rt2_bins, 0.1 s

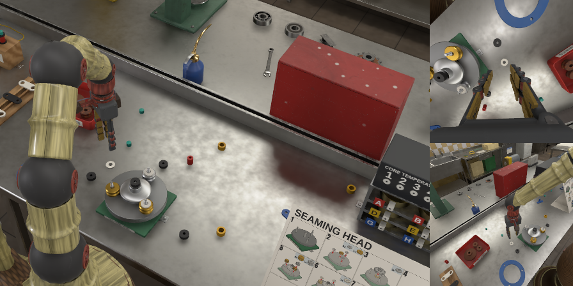R 440 342 137, 0 -1 -100, 29 96 -1, 44. Base. Camera -287 -689 1467, 52 44 -73, 68 -73 5

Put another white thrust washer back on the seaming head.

0 128 129 111 128 129 152 170 128 128 128
